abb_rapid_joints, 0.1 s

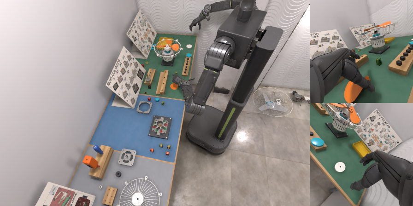R joints 43 73 -63 79 110 -39 -49, 504 -440 159, 1 0 -100, 82 57 1, 64, tips 12 1 105, 20 78 105, 5 78 105, -8 34 56, -18 33 51. L joints -3 45 -55 108 120 24 -56, 375 98 59, 32 -52 -79, -92 4 -40, 61, tips 13 10 103, 13 -89 104, 6 -37 63, -8 -33 57, -18 -33 51. Torso joints 861. Base. Camera -112 943 1127, 39 -42 -82, -82 -57 -9
T_ROB_R: MoveAbsJ [42.6,72.9,-63.3,78.5,110.2,-39.2,-48.9], vmax, fine, tool0;
T_ROB_R: g_MoveTo 63.9;
T_ROB_R: Set_thumb [12.3,1.2,104.8];
T_ROB_R: Set_index [20.0,77.9,105.4];
T_ROB_R: Set_middle [5.1,77.6,105.2];
T_ROB_R: Set_ring [-8.2,33.8,55.9];
T_ROB_R: Set_little [-18.0,32.8,50.6];
T_ROB_L: MoveAbsJ [-3.4,45.4,-54.7,107.5,120.0,24.4,-56.4], vmax, fine, tool0;
T_ROB_L: g_MoveTo 60.6;
T_ROB_L: Set_thumb [13.0,10.3,103.3];
T_ROB_L: Set_index [13.0,-89.1,103.8];
T_ROB_L: Set_middle [5.5,-36.6,62.6];
T_ROB_L: Set_ring [-8.3,-33.4,56.6];
T_ROB_L: Set_little [-17.9,-32.6,50.7];
Set_torso [860.8];
Set_base [0.0,0.0,0.0];

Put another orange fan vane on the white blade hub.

T_ROB_R: g_MoveTo 64.4;
T_ROB_R: Set_thumb [12.4,0.5,104.7];
T_ROB_R: Set_index [20.0,78.0,105.4];
T_ROB_R: Set_middle [5.0,78.1,105.0];
T_ROB_R: Set_ring [-9.1,33.8,55.5];
T_ROB_R: Set_little [-17.7,33.6,50.1];
T_ROB_L: MoveAbsJ [-3.6,45.2,-54.5,107.2,119.3,24.2,-55.9], vmax, fine, tool0;
T_ROB_L: g_MoveTo 48.5;
T_ROB_L: Set_thumb [13.0,1.2,102.4];
T_ROB_L: Set_index [13.0,-78.9,101.9];
T_ROB_L: Set_middle [5.5,-36.6,62.5];
T_ROB_L: Set_ring [-8.3,-33.4,56.2];
T_ROB_L: Set_little [-17.6,-32.5,50.7];
Set_base [-0.1,0.1,0.0];
